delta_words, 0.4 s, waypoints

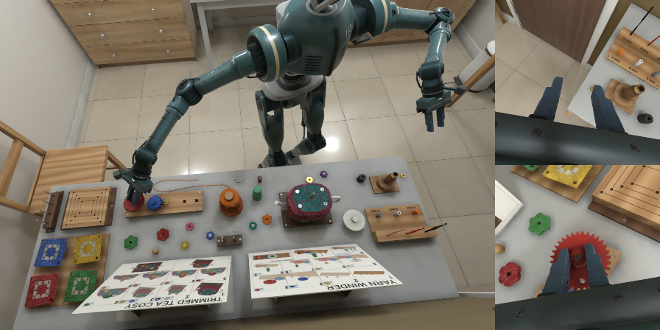R -478 959 323, -45 71 -54, -76 2 65, 21. L 694 822 561, 31 71 -63, -90 1 -44, 40. Base. Camera 1052, -2 90 44, 100 2 0

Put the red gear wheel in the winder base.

R down 6 tipnear 1 tipright 1 close 21 L right 0 tipaway 0 open 1 B500500500
